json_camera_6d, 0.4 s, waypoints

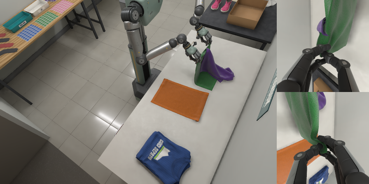R 488 -257 1478, 65 67 35, 51 -5 -86, 1, tips 0 -9 143, 23 -5 144, 0 9 149, -23 -7 141. L 614 -432 1575, 64 69 33, -50 5 86, 0, tips 0 5 142, 23 11 141, 0 -13 150, -23 7 141. Base. Camera 2266, -14 -52 -84
{"right": {"position": [0.488, -0.257, 1.478], "rotation": [0.554, -0.742, 0.378, 0.515, -0.052, -0.856], "gripper": 0.001, "thumb": [0.000, -0.009, 0.143], "index": [0.023, -0.005, 0.144], "middle": [0.000, 0.009, 0.149], "ring": [-0.023, -0.007, 0.141]}, "left": {"position": [0.614, -0.432, 1.575], "rotation": [-0.581, 0.718, -0.382, -0.501, 0.054, 0.864], "gripper": 0.000, "thumb": [0.000, 0.005, 0.142], "index": [0.023, 0.011, 0.141], "middle": [0.000, -0.013, 0.150], "ring": [-0.023, 0.007, 0.141]}, "base": [0.000, 0.000, 0.000]}

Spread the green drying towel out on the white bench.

{"right": {"position": [0.449, -0.250, 1.549], "rotation": [0.546, -0.747, 0.380, 0.564, -0.008, -0.826], "gripper": 0.000, "thumb": [0.000, 0.009, 0.132], "index": [0.023, -0.012, 0.140], "middle": [0.000, -0.009, 0.140], "ring": [-0.023, -0.008, 0.141]}, "left": {"position": [0.574, -0.425, 1.646], "rotation": [-0.564, 0.734, -0.378, -0.549, 0.008, 0.836], "gripper": 0.000, "thumb": [0.000, -0.012, 0.132], "index": [0.023, 0.012, 0.140], "middle": [0.000, 0.009, 0.141], "ring": [-0.023, 0.007, 0.141]}, "base": [0.000, 0.000, 0.000]}
